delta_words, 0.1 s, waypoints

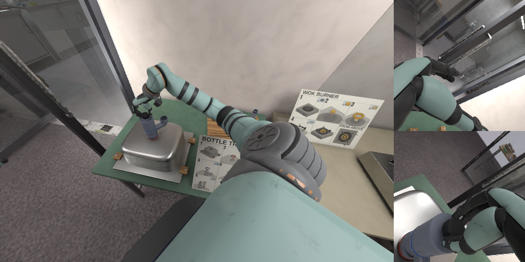R -214 413 419, 0 100 0, -100 0 3, 27, tips 12 19 105, 18 59 105, 3 58 104. L -436 277 136, 32 -10 94, 90 -27 -33, 81, tips 13 10 103, 18 -89 104, 3 -89 105. Base. Head -46 49. Camera 709, 3 78 63, 100 -4 0

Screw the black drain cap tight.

R right 0 tipaway 0 open 10t501495500i500507500m500507500 L left 1 near 1 tipaway 0 B500500501 E504498
